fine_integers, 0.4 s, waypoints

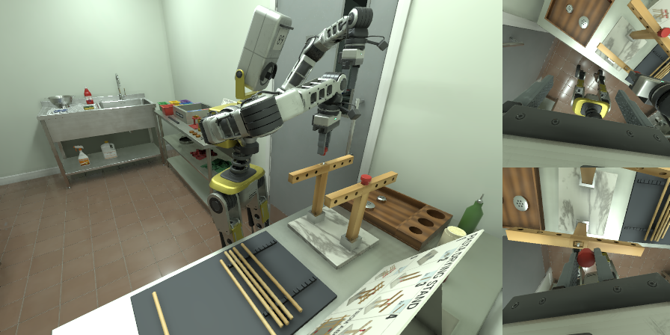R 381 -52 320, 0 -1 -100, -3 -100 1, 28. L 380 136 500, 0 0 -100, 0 -100 0, 110. Base. Camera 604 -780 602, -52 73 -44, 81 58 0
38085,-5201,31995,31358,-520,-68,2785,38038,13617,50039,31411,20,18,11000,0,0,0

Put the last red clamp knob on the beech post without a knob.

38645,-3575,29795,31297,1721,-97,0,38017,13579,50055,31406,15,18,11000,1,1,8
